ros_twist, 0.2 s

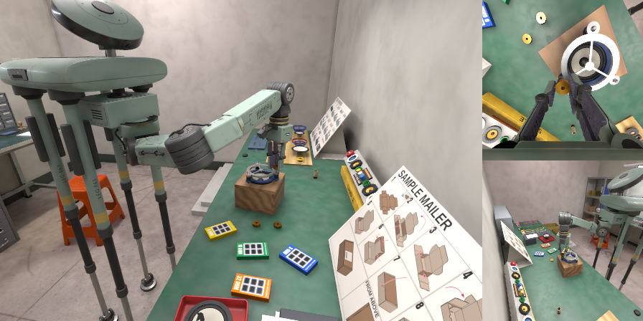R 647 219 168, 0 0 -100, -91 42 0, 24. Base. Camera 947 -542 533, -47 79 -40, 87 50 -2

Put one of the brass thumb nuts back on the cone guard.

twist: {linear: {x: 0.000, y: 0.000, z: 0.000}, angular: {x: 0.00, y: 0.00, z: 0.10}}
gripper: {position: 0.019}
cmd_vel: {linear: {x: 0.000, y: 0.000}, angular: {z: 0.00}}
